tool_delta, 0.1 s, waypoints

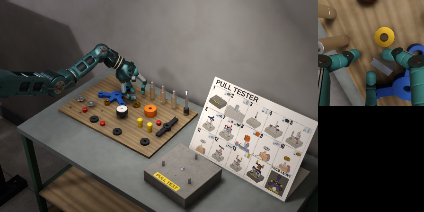R -114 1225 1693, 31 95 -2, -95 31 7, 44, tips 0 -30 152, 26 15 152, -26 15 152. Base. Camera 1271, -1 61 79, 100 1 0

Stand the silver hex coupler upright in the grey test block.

R500502507500501502499t500500500i500501500m500500500 B500500500
